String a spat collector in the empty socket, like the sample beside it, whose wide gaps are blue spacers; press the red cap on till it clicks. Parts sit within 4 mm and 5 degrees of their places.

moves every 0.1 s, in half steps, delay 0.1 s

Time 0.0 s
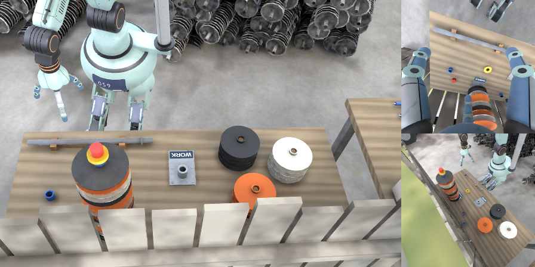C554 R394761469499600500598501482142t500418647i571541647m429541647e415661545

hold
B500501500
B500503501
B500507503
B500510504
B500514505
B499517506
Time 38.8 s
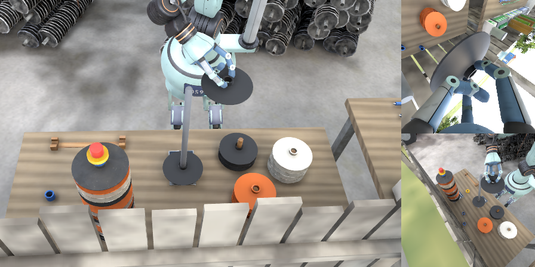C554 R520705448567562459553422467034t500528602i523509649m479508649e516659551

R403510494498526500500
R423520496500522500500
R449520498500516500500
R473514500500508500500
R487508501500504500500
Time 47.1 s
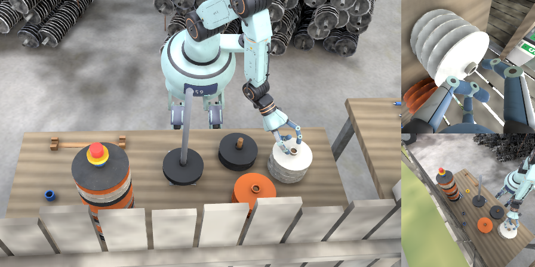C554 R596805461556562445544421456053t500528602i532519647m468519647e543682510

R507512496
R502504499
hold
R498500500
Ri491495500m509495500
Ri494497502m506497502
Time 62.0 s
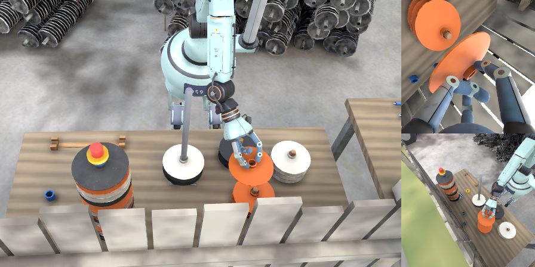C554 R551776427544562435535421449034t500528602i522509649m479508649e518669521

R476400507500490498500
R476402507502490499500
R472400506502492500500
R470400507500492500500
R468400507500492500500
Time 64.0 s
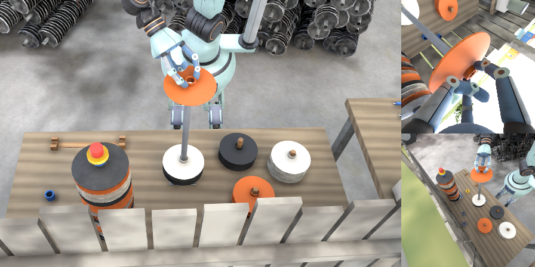C554 R497707447556562445544421457034t500528602i522509649m478508649e515659549

hold
hold
hold
R500512498
R503524495
R503528497
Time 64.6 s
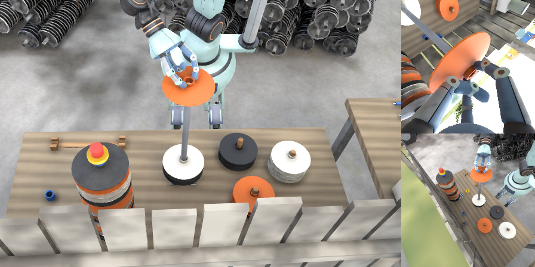C554 R496708447556562445544421457034t500528602i522509649m478508649e515659549

R500530498
R498546500
R498564501
R498584501
R500596502
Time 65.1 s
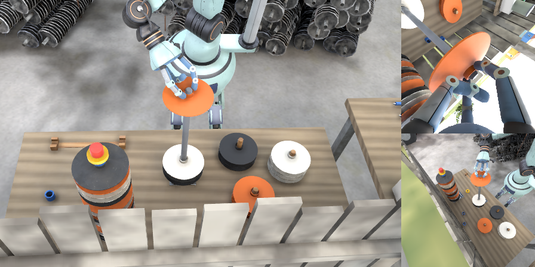C554 R496720446556562445544421457034t500528602i522509649m478508649e513660546

R500602500
R498602500
R500602502
R500602502
R500600500500502500500
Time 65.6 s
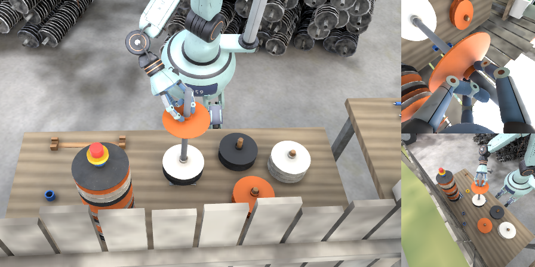C554 R496747446556562445544421457034t500528602i522509649m478508649e507662538

R500600500
R500600500
R500602500
R500600500
R500600500
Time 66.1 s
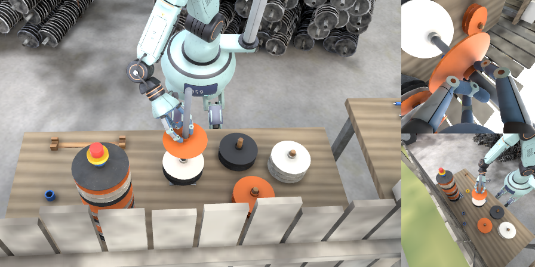C554 R496776446556561445544421457034t500528602i522508649m478508649e497670523

R500594502
R500586500
R500560500
R500536500
R500516500
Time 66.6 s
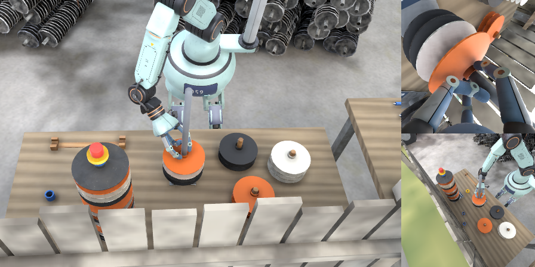C554 R496799446557561445544421457034t500528603i522508649m478508649e488683508

R500504500
hold
hold
Ri509505500m491505500
Ri507504499m493504499
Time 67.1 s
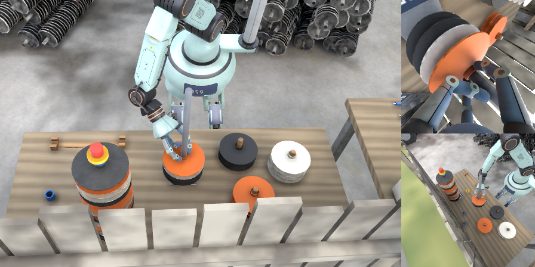C554 R496801446556562445544421457034t500528602i522508649m478509649e487684507

Ri507504499
Ri508506499m493505499
Ri506506500m494506499
Ri503505499m496505499
hold
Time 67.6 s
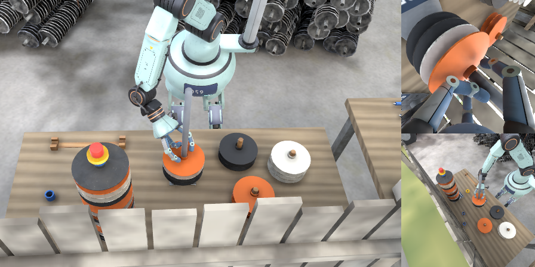C554 R496801446556562445544421457051t500528602i533517648m468516648e487684507

Rm500502499
Ri500501500
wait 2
R484492517
R465482529
R445482524498502500500
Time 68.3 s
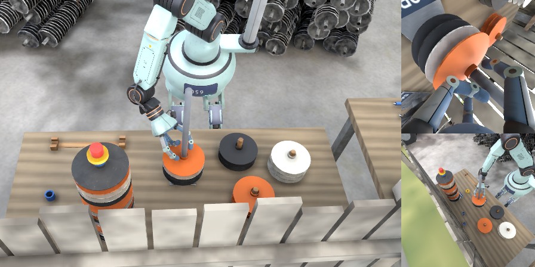C554 R493800449556562445544421456053t500528602i532519647m468519647e486683508

R429488512
R414492500500502500500
R399494491
R394500486500504500500
R395504482
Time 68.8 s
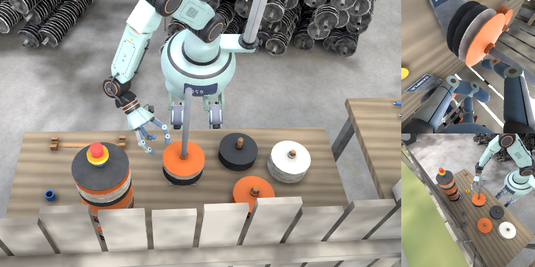C554 R471797450555561444543421456053t500528602i532519647m468519647e477685512

R398510478500508500500
R399518474500514500500
R404526473500520502500
R406534472500526502500
R408540472500532500500
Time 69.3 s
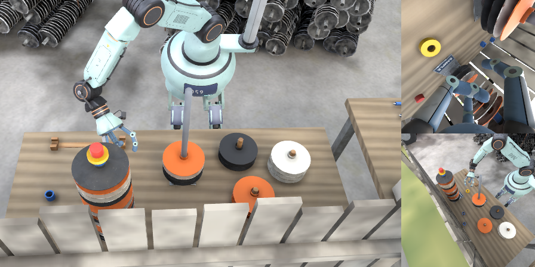C554 R443802444548562438538421451053t500528602i532519647m468519647e463696511

R410544471500534500500
R408542472500532502500
R408540472500530502500
R406536472500528502500
R404534471500526502500
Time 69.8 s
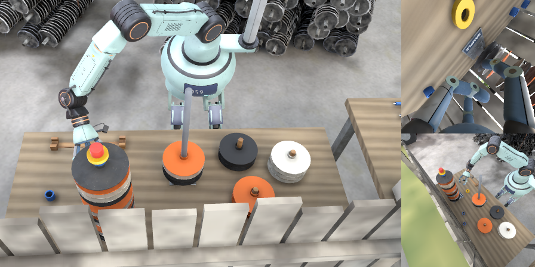C554 R417813436529561427523421443053t500528602i532519647m468519647e452709510

R404532471500524500500
R404532471500524500500
R404530471500522502500
R406528472500520502500
R425522476500516502500
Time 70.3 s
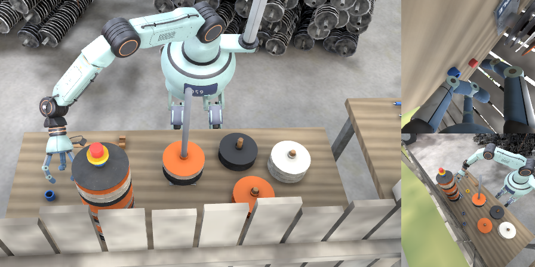C554 R390821429514562423511421439053t500528602i532519647m468519647e443728510

R451518482500514502500
R472510489
R487504493500504500500
R495502497
hold
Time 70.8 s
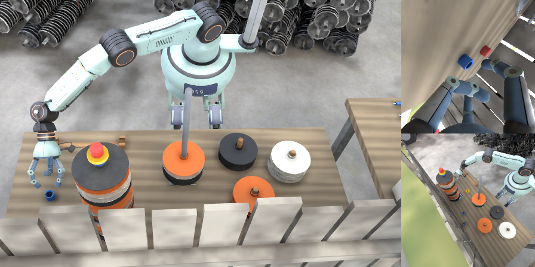C554 R379824426508562422506421438053t500528602i532519647m468519647e439740511

hold
hold
R500516490498502500500
R500532482
R501538480
R500534482
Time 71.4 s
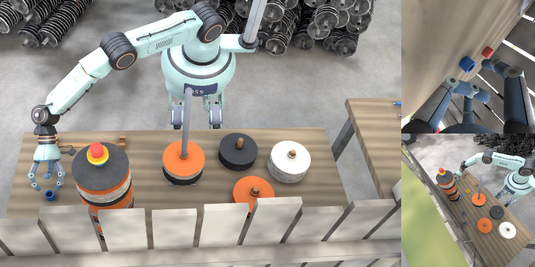C554 R379828423507561421505421439053t500528602i532519647m468519647e439744510

R501520488
hold
hold
hold
Ri491495500m509495500
R500500500i494497502m506496502
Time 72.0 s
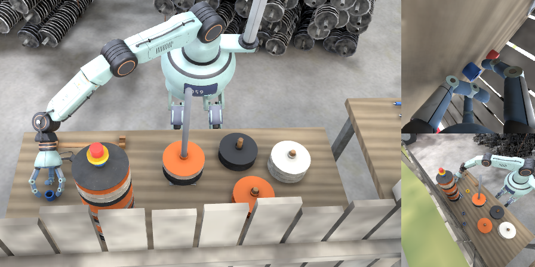C554 R379832421507561421505421439053t500528602i532519647m468519647e439750509

Ri494497502m506496502
Ri493496501m507496501
Ri491495499m509495499
Ri490494498m510495498
Ri490494497m510495498
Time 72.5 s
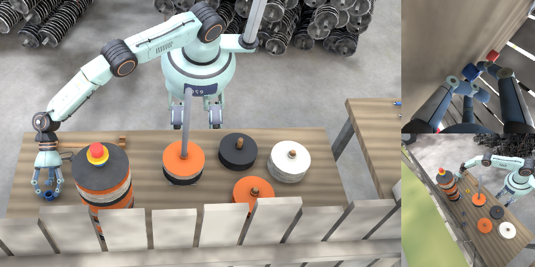C554 R379832421507561421505421439038t500528602i523513649m477513648e439750509

Ri489494497m511495498
Ri489496497
hold
Rm510497497
hold
R500500500
R502480500
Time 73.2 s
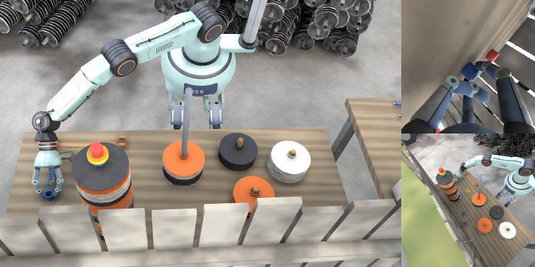C554 R379832421507561421505421439035t500528602i522510649m478511650e439750509

R504456501
R521438505500496500500
R543432508500494500500
R561424510502492500500
R569420512502492500500
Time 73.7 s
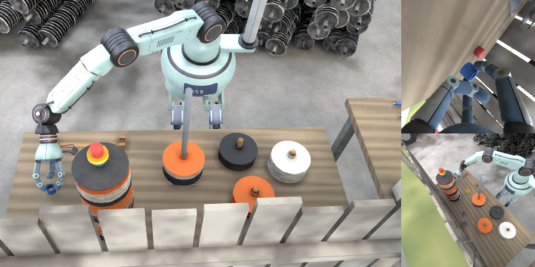C554 R384820422508561421507421440034t500528603i521509649m478510650e442734508

R573418513500492500500
R573418513500492500500
R573418515500492498500
R573418515500490498500
R571418512500490498500
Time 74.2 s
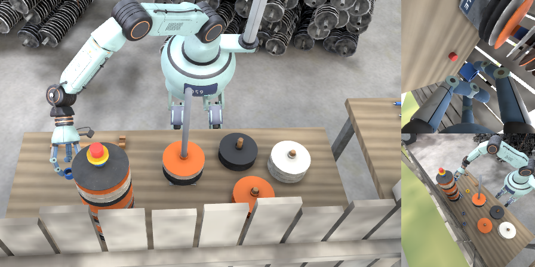C554 R404797425513561422511421440034t500528602i521509649m478510650e454706510

R571416512502490500500
R571414512502490500500
R571414512500490498500
R569416512500490498500
R567416512500490498500
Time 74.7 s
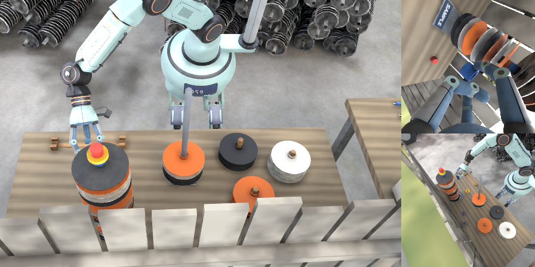C554 R423774429519561423516421441034t500528602i521509649m478510650e470685516

R569414512500488500500
R567414513500488500500
R565414513500488498500
R565414511500488498500
R565414511500486500500
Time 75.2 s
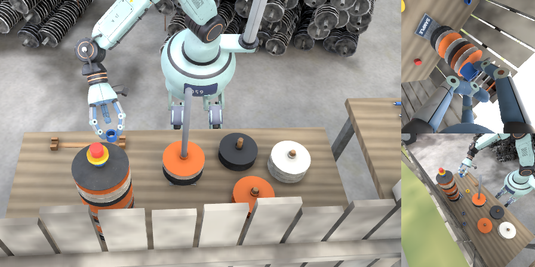C554 R442751433526561426521421443034t500528602i521509649m478510650e487672525

R565414513500486500500
R565412513500486498500
R566414515500484498500
R566418515500482500500
R568418516500482500500
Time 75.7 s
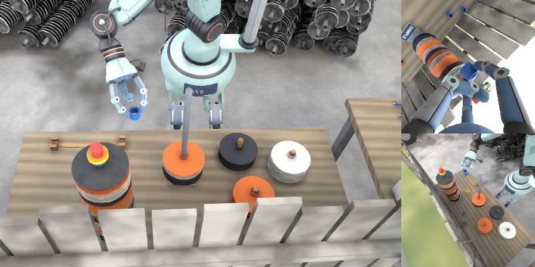C554 R460727436536561430528421445034t500528602i521509649m478510650e501664535

R574424517500480500500
R579430521500478500500
R587448524500476498500
R588468529500476498500
R575488524500478500500
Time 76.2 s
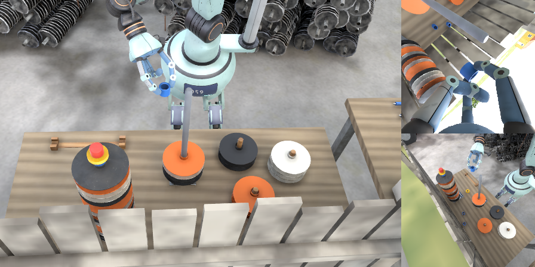C554 R482708442548562438538421451034t500528602i521509649m478510650e511660544

R554502517500484500500
R531506509500490498500
R515504506
hold
R502500500
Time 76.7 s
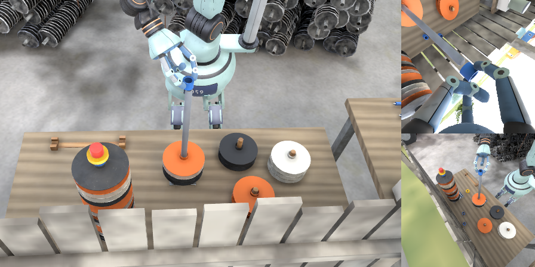C554 R496707446555562444544421456034t500528602i521509649m478510650e515659548

R500500500
hold
R500502500
R501514502
R501524502
R501530502
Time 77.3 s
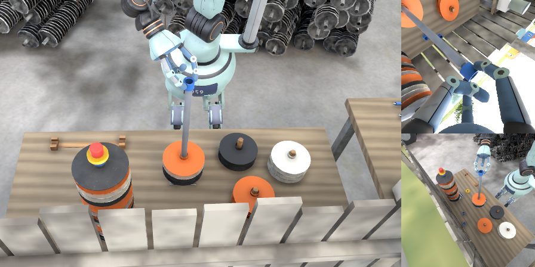C554 R496709447556562444544421457034t500528602i521509649m478510650e515659549

R500534500
R500552500
R498572500
R498588500
R498602500
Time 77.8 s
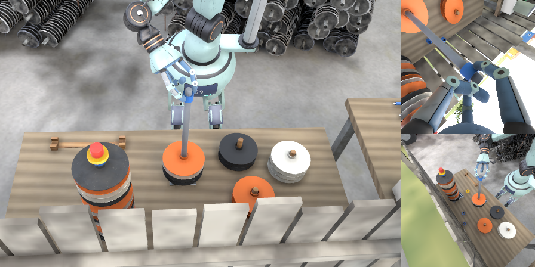C554 R496724446556562444544421457034t500528602i521509649m478510650e514660547

R498606501
R500608500
R500606500
R500606500
R500606500
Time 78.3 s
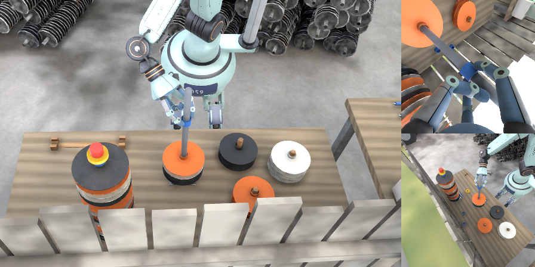C554 R496753446556562445544421457034t500528602i521509649m478510650e506663536

R500606500
R498604500
R500606502
R500602500500502502500
R500592500
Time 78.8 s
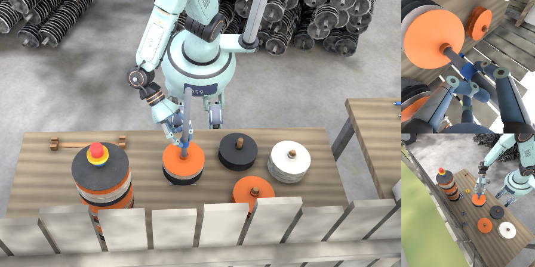C554 R496783447556562445544421457034t500528602i521509649m478510650e495672520

R500566500
R500540500
R500518500
R500504500
hold
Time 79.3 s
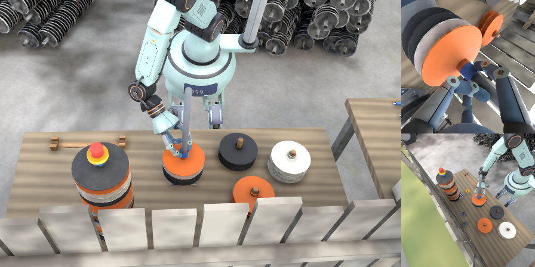C554 R496796446556562444544421457034t500528602i521509649m478510650e489680510

hold
Ri509505500m491505500
Ri507504500m492505500
Ri507504499m492504499
Ri507505499m493505499
Ri506506499m496504498
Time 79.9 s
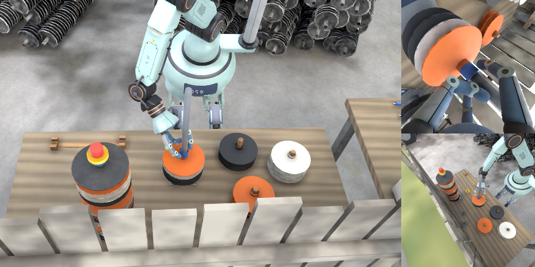C554 R496796447556562445544422456044t500528602i527512648m471514649e489680510

Ri504505499m498504498
hold
hold
hold
hold
R481488520
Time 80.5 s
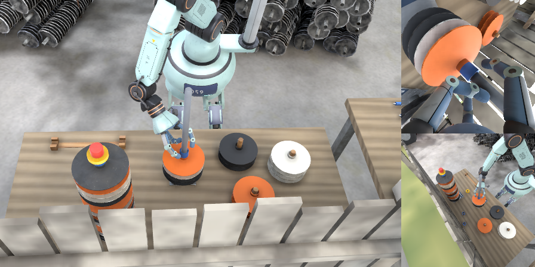C554 R496796447556562445544422456053t500528602i533518647m467519647e489680510

R463478543
R466474558500498500500
R487476565500494500500
R525482559500492500500
R560490551500490500500
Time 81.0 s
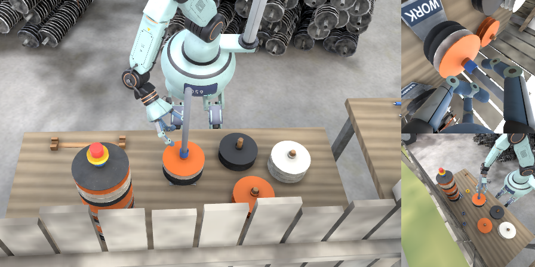C554 R490791458556562445545421457053t500528602i533518647m467519647e488676518

R589498531500488498500
R604502512500488498500
R608506496500490500500
R608508486500494500500
R607510480500496500500
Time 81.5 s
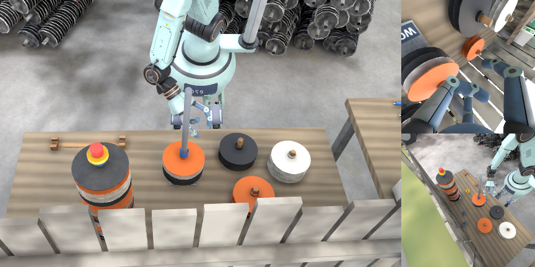C554 R514790465561562451549421462053t500528602i533518647m467519647e498671520

R606510475
R606512475
R608514478
R609516482500502500500
R608518486500504500500
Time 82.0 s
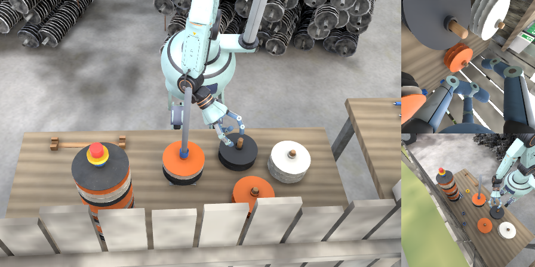C554 R544793459562562452549421463053t500528602i533518647m467519647e511672516

R608522494500506500500
R608524505500508500500
R605526518500510500500
R603530526498510500500
R598536529498510500500
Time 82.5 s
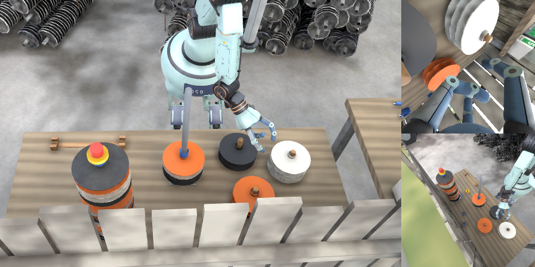C554 R573799459559562449547422459053t500528602i533518647m467519647e527676512

R588540527500510500500
R566540509
R544534488
R527528480
R521522482
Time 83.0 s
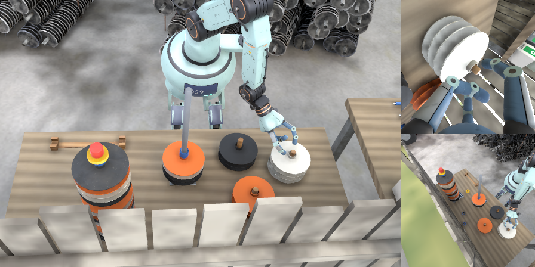C554 R595809462556562445544421457053t500528602i533518647m467519647e545686507

R513514487
R506508493
hold
R500500500
hold
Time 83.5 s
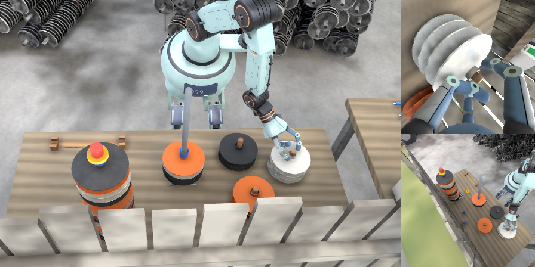C554 R598813460556562445544421457053t500528602i533518647m467519647e547689504

hold
Ri493497502m507496502
Ri494497502m506497502
Ri493496501m507496501
Ri491495500m509495500
Ri490494499m510495499
Ri490494498m510494498
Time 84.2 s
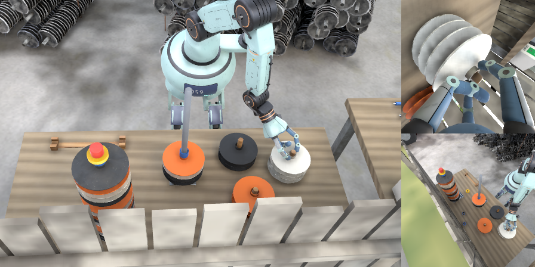C554 R598813460556562445544421457041t500528603i525514649m475514649e547689504

Ri489494497m511494497
R500502500500502500500i488495497m511495497
R500502500i489496497
R500502500500500500500
hold
Rm511497497
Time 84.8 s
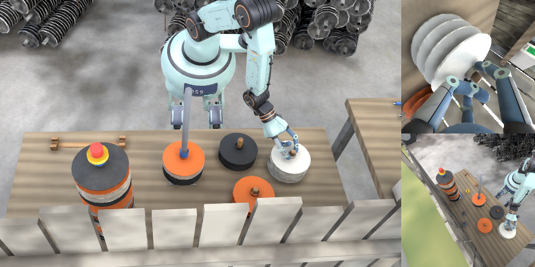C554 R598813459556561444544421457035t500528602i521511649m478511649e548689504

R500498500
R500474500
R500448500
R500438500
R496438499
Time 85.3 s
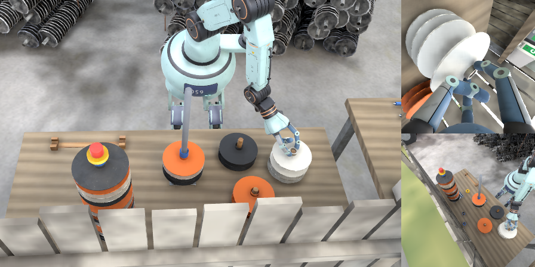C554 R598805460556561444544421457034t500528602i522509649m478510649e545685508

R481446492
R460452485
R444446477
R433434472
R429428471500498498500
